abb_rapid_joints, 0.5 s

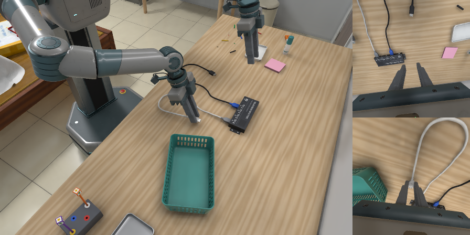R joints 88 17 -101 80 -107 63 -132, 764 -22 38, 35 13 -93, -34 94 0, 19. L joints 100 32 -99 72 85 -78 53, 810 264 179, 30 6 -95, -20 98 0, 38. Torso joints 652. Camera 1123 -517 758, -43 47 -77, 74 67 0
T_ROB_R: MoveAbsJ [88.1,17.2,-100.5,80.0,-106.9,63.0,-131.5], vmax, fine, tool0;
T_ROB_R: g_MoveTo 18.7;
T_ROB_L: MoveAbsJ [100.1,31.7,-99.0,72.3,84.6,-78.0,53.1], vmax, fine, tool0;
T_ROB_L: g_MoveTo 37.8;
Set_torso [651.9];

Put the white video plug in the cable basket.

T_ROB_R: MoveAbsJ [93.6,19.2,-97.0,74.6,-99.7,67.8,-139.6], vmax, fine, tool0;
T_ROB_R: g_MoveTo 0.1;
T_ROB_L: MoveAbsJ [100.1,31.7,-99.0,72.1,84.7,-78.0,53.1], vmax, fine, tool0;
